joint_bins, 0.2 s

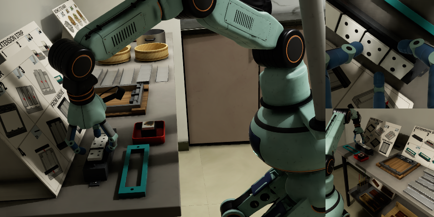R joints -39 45 56 -21 84 -48, 488 316 68, -1 -33 -94, -2 94 -33, 56, tips 0 -35 146, 33 18 146, -32 17 147. Torso joints 204. Base. Camera 272 1210 510, 4 -93 -38, -100 -1 -9

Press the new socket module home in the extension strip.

134 116 143 151 103 122 101 128 128 128 128 128 128 128 128 128 128 128 128 128
